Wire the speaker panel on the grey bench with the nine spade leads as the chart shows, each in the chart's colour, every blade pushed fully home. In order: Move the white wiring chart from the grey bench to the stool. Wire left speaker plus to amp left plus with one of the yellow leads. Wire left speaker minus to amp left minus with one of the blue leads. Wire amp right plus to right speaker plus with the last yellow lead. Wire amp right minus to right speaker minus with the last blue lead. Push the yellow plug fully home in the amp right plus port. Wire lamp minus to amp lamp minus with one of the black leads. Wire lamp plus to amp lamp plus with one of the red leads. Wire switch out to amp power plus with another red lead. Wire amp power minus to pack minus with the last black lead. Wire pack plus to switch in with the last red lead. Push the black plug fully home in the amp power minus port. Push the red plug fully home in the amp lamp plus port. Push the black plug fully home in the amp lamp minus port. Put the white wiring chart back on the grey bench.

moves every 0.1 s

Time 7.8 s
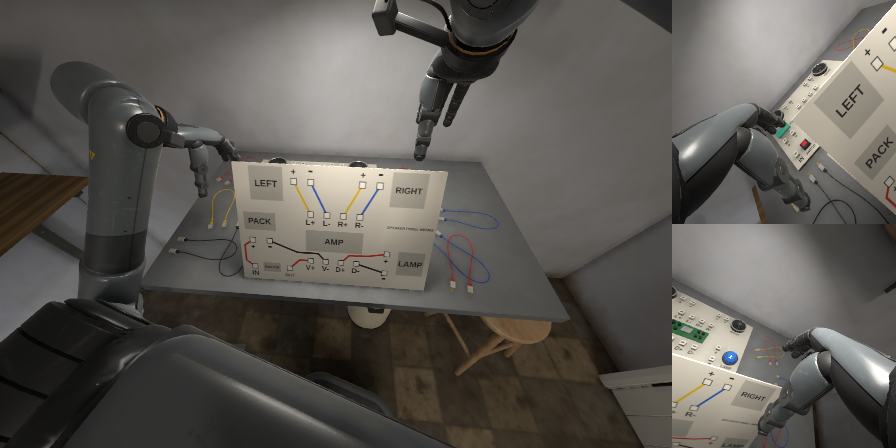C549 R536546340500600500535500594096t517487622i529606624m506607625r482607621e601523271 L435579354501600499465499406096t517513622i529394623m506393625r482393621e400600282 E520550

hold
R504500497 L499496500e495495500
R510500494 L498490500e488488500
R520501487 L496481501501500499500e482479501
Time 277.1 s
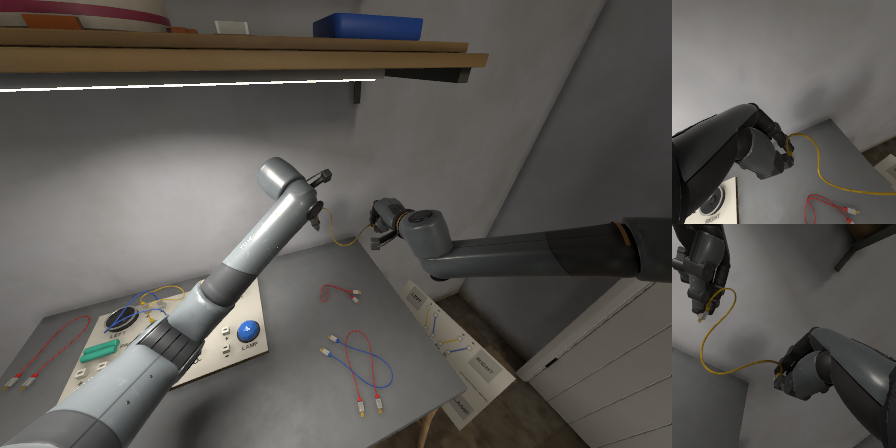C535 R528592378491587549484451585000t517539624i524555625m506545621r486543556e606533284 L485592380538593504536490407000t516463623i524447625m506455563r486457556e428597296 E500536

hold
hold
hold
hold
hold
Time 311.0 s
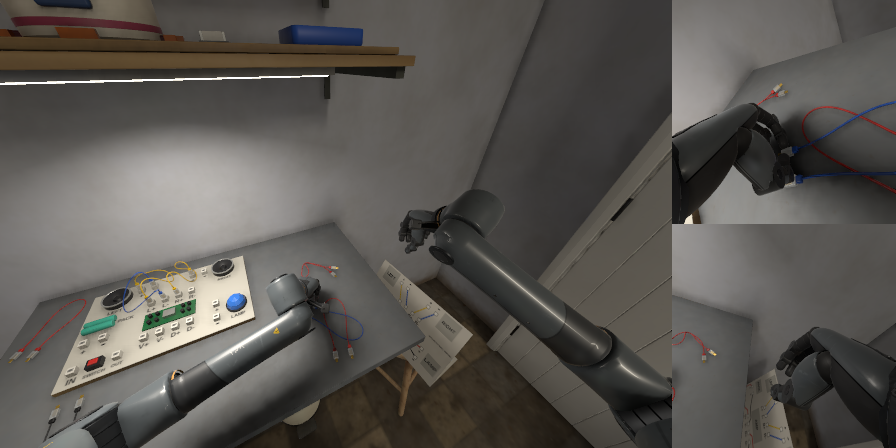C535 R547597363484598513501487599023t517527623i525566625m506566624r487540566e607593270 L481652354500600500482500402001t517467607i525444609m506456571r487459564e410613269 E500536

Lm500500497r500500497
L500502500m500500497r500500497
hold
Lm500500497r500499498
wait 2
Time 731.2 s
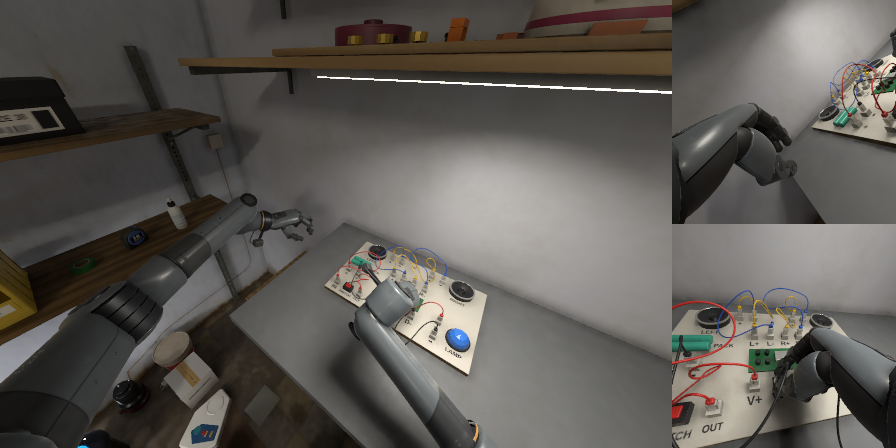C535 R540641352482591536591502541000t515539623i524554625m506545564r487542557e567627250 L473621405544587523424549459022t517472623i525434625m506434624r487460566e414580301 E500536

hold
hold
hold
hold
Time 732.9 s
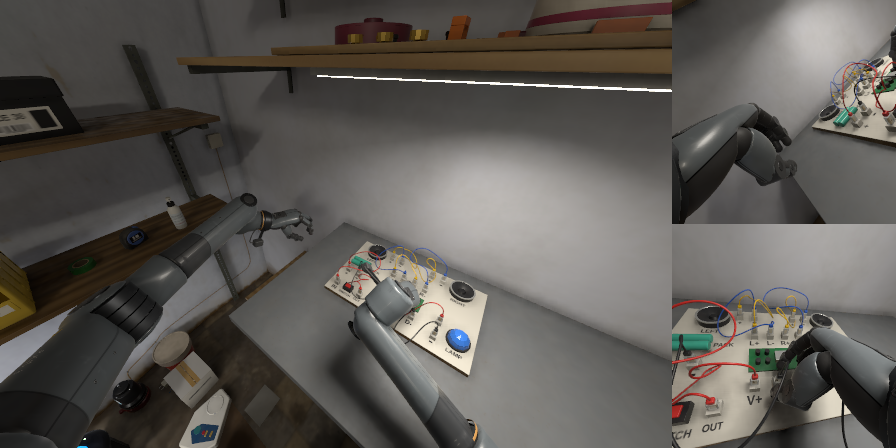C535 R540641351482592535591503541013t517526624i525567625m506544577r487540567e567626250 L473622404544587523424549458022t517472623i525434625m506434624r487460566e414580300 E500536

R500499500
R500497500
R501494500500499500500m500501500
R501489500500498500500m500500499
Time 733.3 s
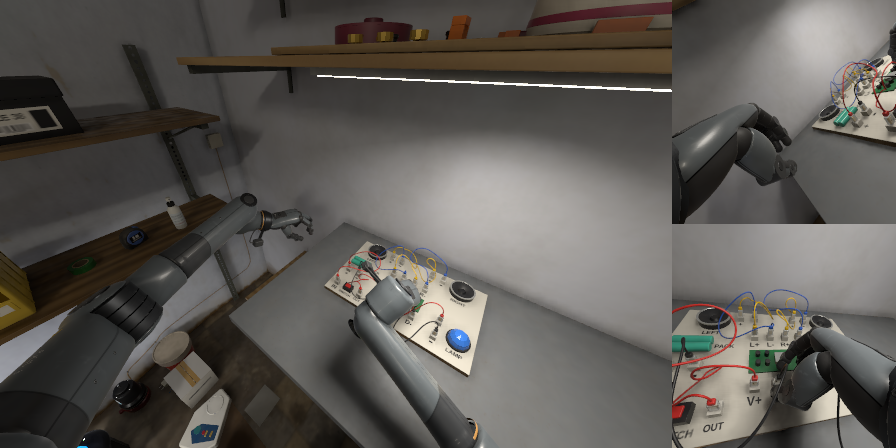C535 R540639351482592535591503542013t517526624i525566625m506545578r487540567e567626250 L473622404544587523424549458022t517472623i525434625m506434624r487460566e414580300 E500536

R501484499500496500500m500499498
R502478499500493500500m500499497
R503474499500490500500
R504470498500489500500e511496507
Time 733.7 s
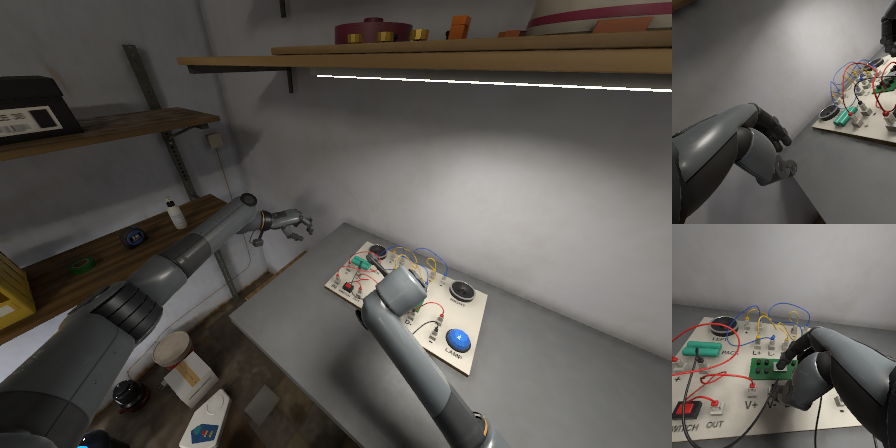C535 R541629350478592532586503552013t517526624i525566625m506544575r487540567e568626251 L473622404544587523424549458022t517472623i525434625m506434624r487460566e414580300 E500536

R505467497500491500500e509495510
R507466495500498500500e502496513
R508467493499505500500e495496515
R509472491499510500500e493497514
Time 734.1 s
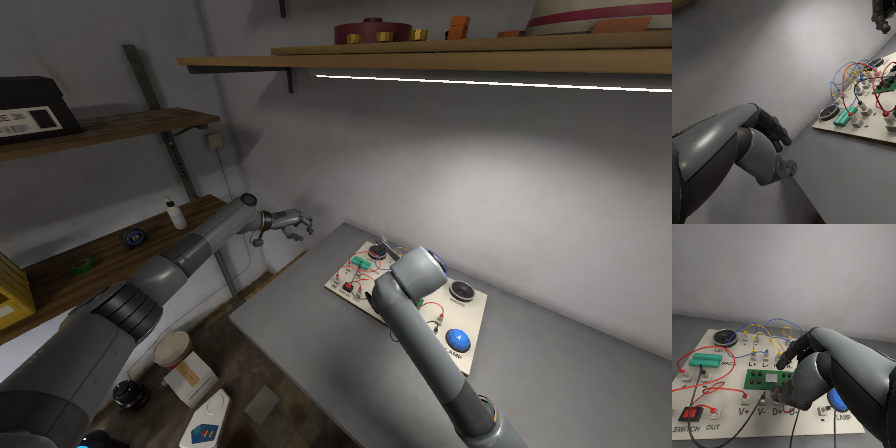C535 R544616348477592531585503553013t517526624i525566625m506544575r487540567e570624256 L473622404543587523423549458022t517472623i525434625m506434624r487460566e414580300 E500536

R510479491500511500500
R509487493500510499500
R506492495500507499500
hold
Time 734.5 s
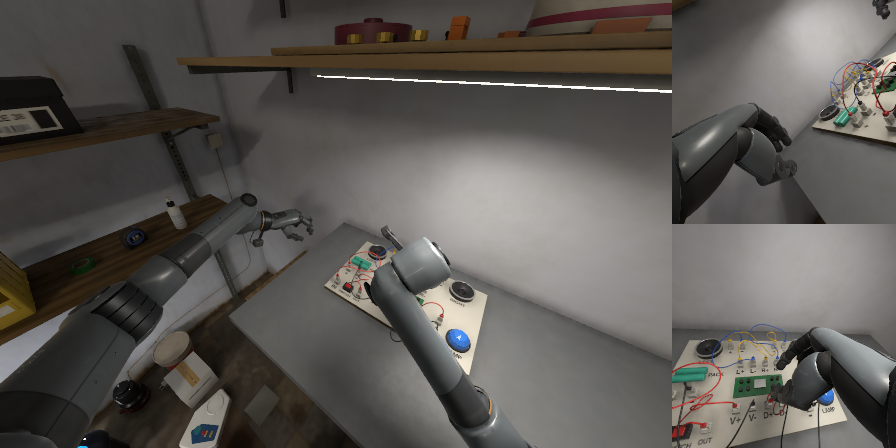C535 R547609345482592535591502541013t517526624i525566625m506544575r487540567e568623260 L473622404544587523423549458022t517472623i525434625m506434624r487460566e414580300 E500536

hold
hold
R500506500500500501500t500497500i500504500
R501512500501500502500
R502521501502501503500
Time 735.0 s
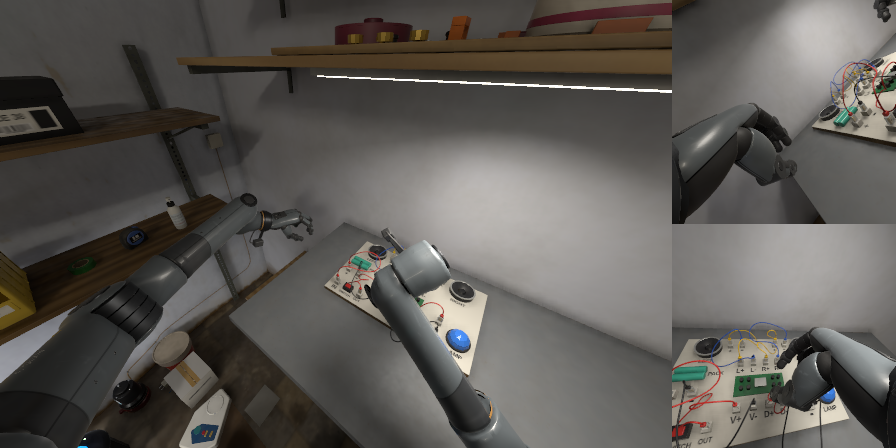C535 R547612345481592535591503541016t517524624i526569625m506544575r487540567e568624258 L473622404544587523424549458022t517472623i525434625m506434624r487460566e414580300 E500536

R502527501502501503500
R502532500502500503500
R502534499502500503500e508504474
R501531499
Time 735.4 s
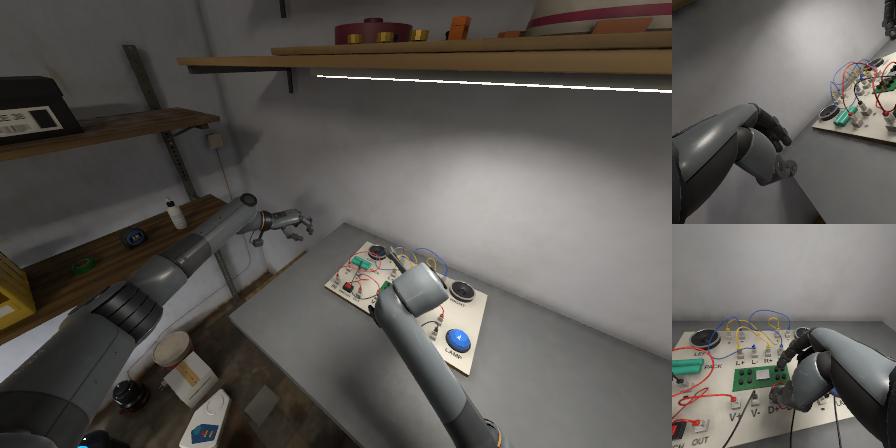C535 R548625346477590538591506540018t516523624i526570625m506544575r487540567e570626247 L473622404544587523424549458022t517472623i525434625m506434624r487460566e414580300 E500536

R501526499
R500521499
R500516499
R500511499
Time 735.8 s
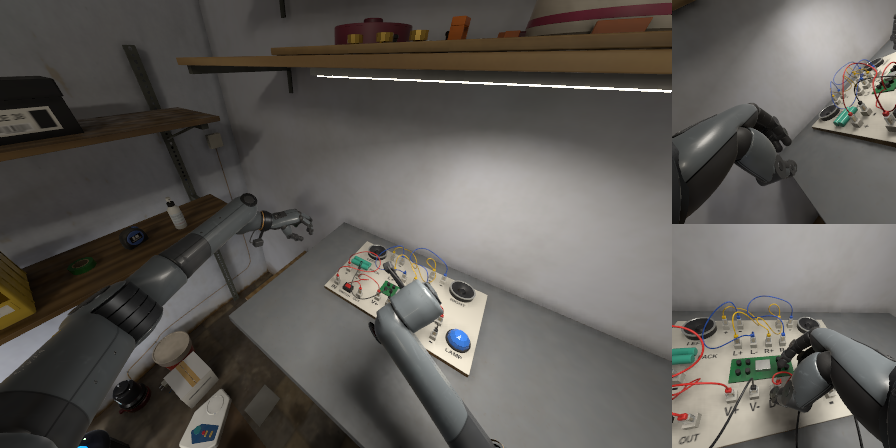C535 R548635345477590538591507540018t516523624i526570625m506544575r487540567e571627242 L473622404544587523424549458022t517472623i525434625m506434624r487460566e414580300 E500536

R500506499
R500503500
hold
hold
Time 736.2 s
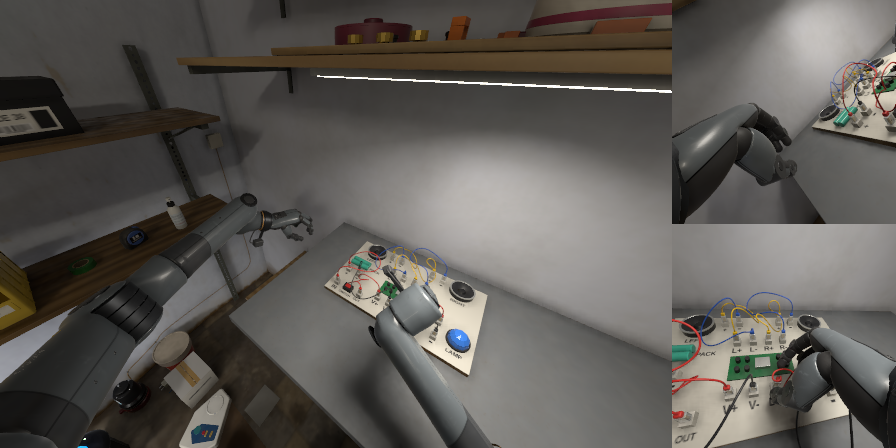C535 R548636345477590538591506540018t516523624i526570625m506544574r487540567e571627241 L473622404544587523424549458022t517472623i525434625m506434624r487460566e414580300 E500536

hold
Rm500500501
hold
hold
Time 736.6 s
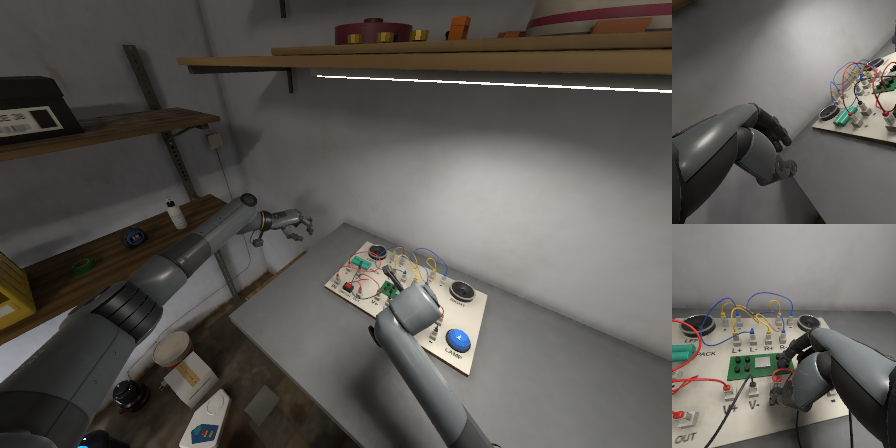C535 R548636345477590538591506540018t516523624i526570625m506544575r487540567e571627241 L473622404544587523424549458022t517472623i525434625m506434624r487460566e414580300 E500536

Rm500501501
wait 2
R500504499
R500507499501499500500
R500509499m500500501
R500510499
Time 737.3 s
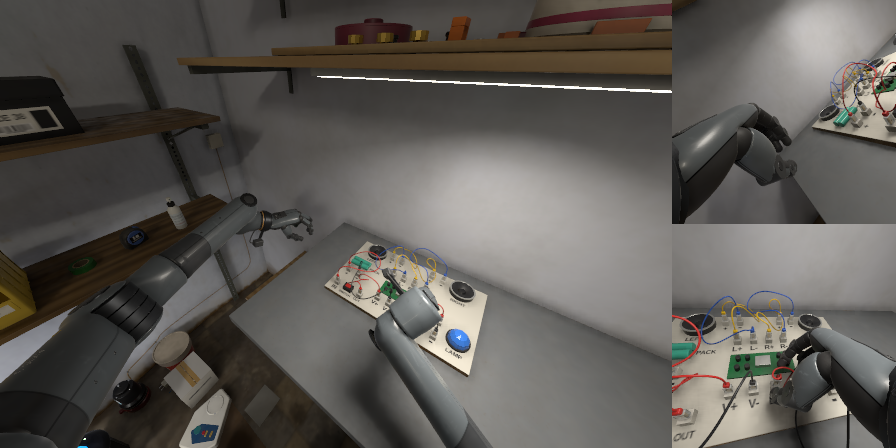C535 R548638345477589539591506541018t516523624i526570625m506544574r487540567e571627240 L473622404544587523424549458022t517472623i525434625m506434624r487460566e414580301 E500536

R501508500
R501504501m500501502
hold
R501502501
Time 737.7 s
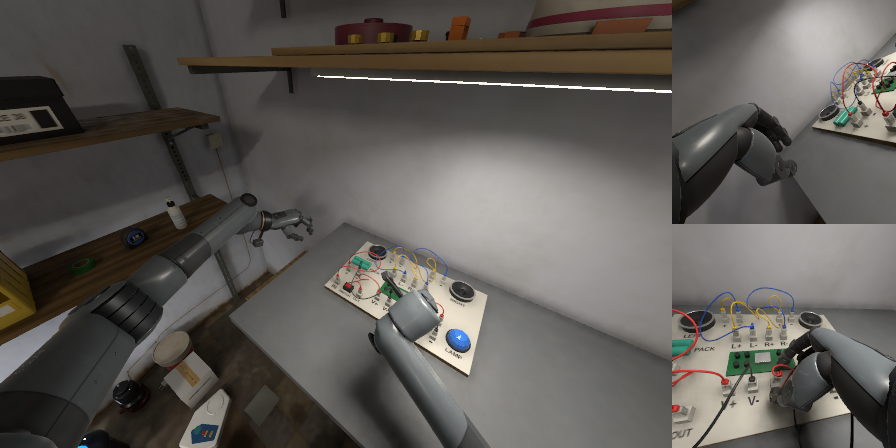C535 R548640345477589539591506541018t516523624i526570625m506544574r487540567e571627239 L473622404544587523424549458022t517472623i525434625m506434624r487460566e414580300 E500536

R501502501
Rm500501502
Rt501503500i500497500
R501501501t500505500i499495500m500500501
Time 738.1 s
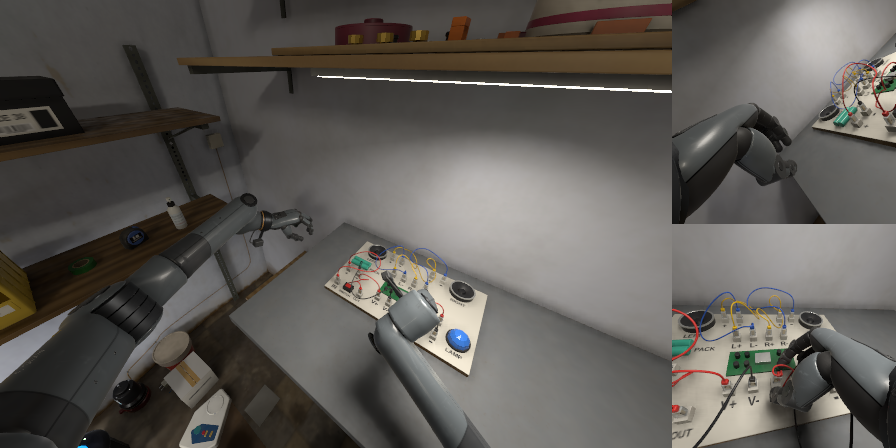C535 R548640345477589539591506541016t517524624i525569625m506544575r487540567e571627239 L473622404544587523424549458022t517472623i525434625m506434624r487460566e414580300 E500536

R502500501t500505500
Rt500504500i500495500
R501501501t500504500i499495500
Rt500504500i500495500
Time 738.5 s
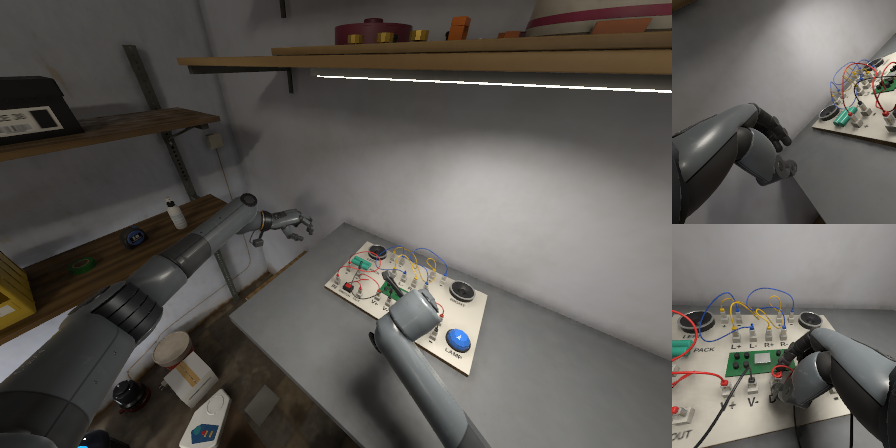C535 R548639345477589539591506541008t517529624i525563625m506543574r487540567e571627239 L473622404544587523424549458022t517472623i525434625m506434624r487460566e414580300 E500536

Rt500504500i500495500
Rt500504500i500495500
R501501501500500501500t500504500i500494500
Rt500504500i500494500
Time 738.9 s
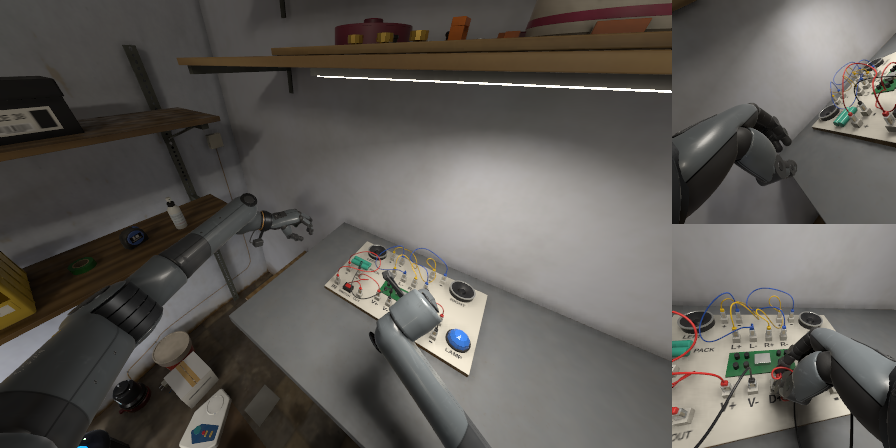C535 R548639345477589539591506541000t517534624i524556625m506543574r487540567e571627239 L473622404544587523424549458022t517472623i525434625m506434624r487460566e414580300 E500536

Rt500504500i500494500m500501501
Rt500505500i500499499
Rt500506500
Rt500506500
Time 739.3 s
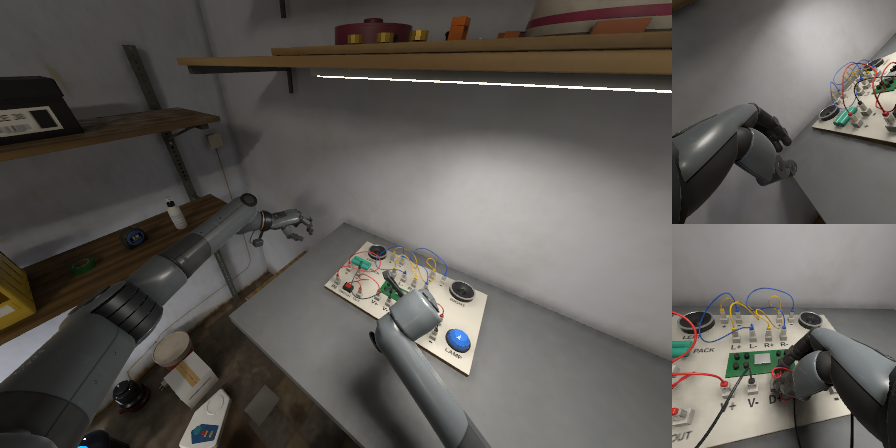C535 R548639345477589539591506541000t516538624i524557626m506543574r487540567e571627239 L473622404544587523424549458022t517472623i525434625m506434624r487460566e414580300 E500536

Rt501503499i500496499
Rt501508497i499489497m500501500r500500499
Rt502515494i498482493m500500497r500500497
Rt502520492i498478490
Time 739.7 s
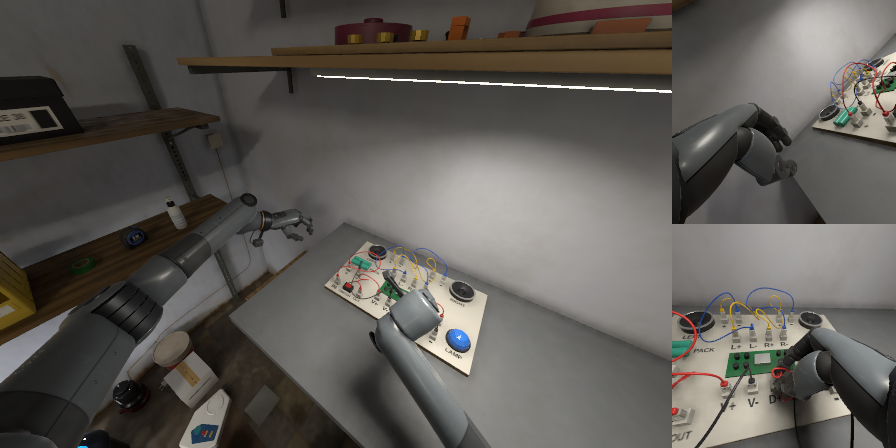C535 R549640345477589539591506541000t515539624i524555625m506544572r487540565e571627239 L473622404544587523424549458022t517472623i525434625m506434624r487460566e414580300 E500536

Rm500500497r500500497
Rm500500497r500500497
Rm500500497r500500497
Rm500500497r500500497
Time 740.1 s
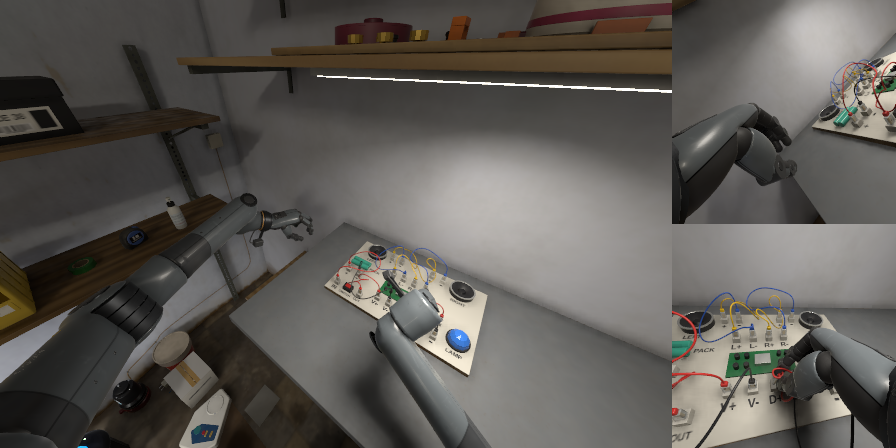C535 R549640345476589539591506541000t514540623i524555625m506544568r487540561e571627239 L473622404544587523424549458022t517472623i525434625m506434624r487460566e414580300 E500536

hold
Rm500500497r500500497
hold
hold
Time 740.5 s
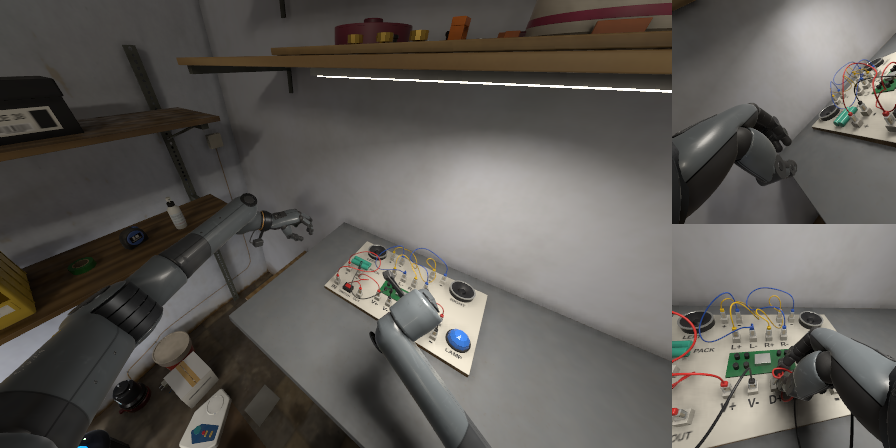C535 R549640345476589539591507541000t514540623i524555625m506544565r487540558e571627239 L473622404544587523424549458022t517472623i525434625m506434624r487460566e414580300 E500536

Rm500501498r500501499
hold
R499500500499500498500
R498500501497500496500r500501499
